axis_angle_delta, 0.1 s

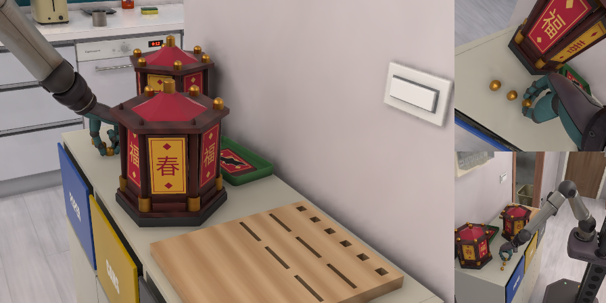R 524 308 916, 0 0 -100, 100 6 0, 15, tips 15 29 125, 24 58 126, 6 60 126, -10 41 66, -22 39 60. Base. Camera 155 -830 1450, 48 77 -42, 85 -52 2

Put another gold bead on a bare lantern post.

position: 0.0 0.0 0.0; gripper: 0.0; thumb: 0.2 1.5 -0.4; index: -0.1 -0.4 -0.2; middle: 0.0 -0.6 -0.3; ring: 0.0 0.0 -0.3; little: 0.1 0.0 -0.3
base: 0.0 0.0 0.0
